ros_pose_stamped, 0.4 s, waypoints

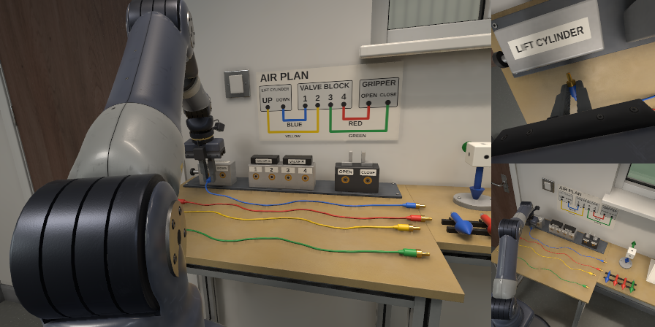R 664 198 52, 16 1 -99, 4 -100 0, 13. Camera -122 -190 318, 91 31 -25, 31 -95 -6
pose: {position: {x: 0.6639, y: 0.1984, z: 0.0521}, orientation: {x: -0.997, y: -0.018, z: -0.080, w: 0.002}}
gripper: {position: 0.0132}

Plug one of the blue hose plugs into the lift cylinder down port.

pose: {position: {x: 0.6657, y: 0.1931, z: 0.0521}, orientation: {x: -0.997, y: 0.004, z: -0.079, w: -0.001}}
gripper: {position: 0.0002}
